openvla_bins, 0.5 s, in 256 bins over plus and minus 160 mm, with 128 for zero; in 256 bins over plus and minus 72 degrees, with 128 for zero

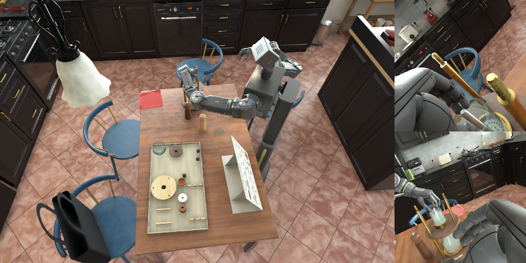R 333 -542 1766, -46 89 -1, -84 -43 31, 27, tips 13 20 105, 18 59 106, 3 59 106, -11 60 102, -23 61 92. L -36 -408 1808, 10 50 86, -23 86 -47, 19, tips 12 -24 105, 20 -55 105, 6 -57 106, -8 -33 55, -18 -33 49. Base. Camera 1516, 0 -58 -81

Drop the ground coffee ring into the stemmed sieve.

128 128 128 128 128 128 86 128 128 128 128 128 128 128 128 128 128 128 128 128 128 128 128 109 102 128 128 128 128 128 139 128 128 118 128 128 118 128 128 128 128 129 129 130 128 128 128
